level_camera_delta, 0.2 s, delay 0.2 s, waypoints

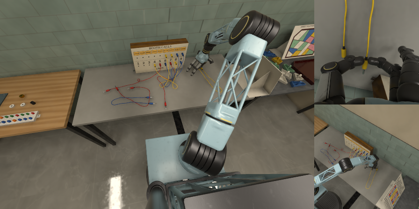R 387 736 864, -7 100 4, -83 -4 -55, 7, tips 0 -18 157, 30 96 176, 0 12 159, -30 97 175. Base. Camera 781, 0 85 53, 100 0 0

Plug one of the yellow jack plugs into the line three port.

R500440450500500500493t500511494i500499500m500482489r500498501 B500500500
